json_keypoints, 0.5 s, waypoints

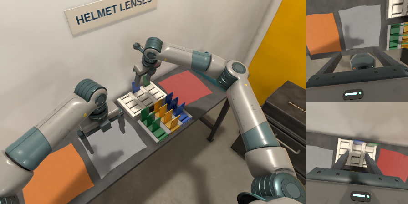R 777 -281 161, 34 0 -94, 0 -100 0, 64. L 577 41 188, 0 0 -100, 0 -100 0, 128. Base. Camera 195 137 829, 50 -42 -76, -64 -77 1
{"right": {"points": [736.8, -281.3, 273.8, 777.2, -239.2, 160.7, 777.1, -323.7, 160.8]}, "left": {"points": [577.5, 40.9, 308.0, 577.4, -32.8, 187.8, 577.4, 115.2, 188.2]}, "base": [0.0, 0.0, 0.000]}

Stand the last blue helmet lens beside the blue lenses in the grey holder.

{"right": {"points": [804.1, -281.3, 244.5, 845.9, -239.5, 131.8, 845.6, -324.0, 132.1]}, "left": {"points": [577.6, 41.5, 307.9, 577.4, -32.3, 187.8, 577.5, 115.7, 188.1]}, "base": [-0.1, 0.0, 0.000]}
